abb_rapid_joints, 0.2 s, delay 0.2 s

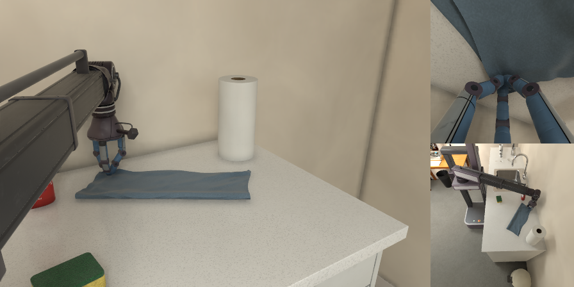R joints -65 234 233 0 -90 -117, 433 822 927, 0 0 -100, -100 -3 0, 0, tips 0 -4 147, 4 5 148, -6 4 148. Torso joints 691. Camera 250 -27 1330, 48 80 -37, 86 -51 1
MoveAbsJ [-65.0,234.2,233.1,-0.1,-89.8,-116.8], vmax, fine, tool0;
g_MoveTo 0.0;
Set_thumb [0.0,-3.6,147.4];
Set_index [4.0,4.6,148.2];
Set_middle [-5.6,4.3,147.6];
Set_torso [691.4];

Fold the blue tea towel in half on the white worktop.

MoveAbsJ [-65.3,234.9,233.8,-0.1,-89.8,-116.5], vmax, fine, tool0;
g_MoveTo 21.5;
Set_thumb [0.0,-19.8,146.3];
Set_index [17.1,9.8,145.9];
Set_middle [-17.0,9.6,146.3];
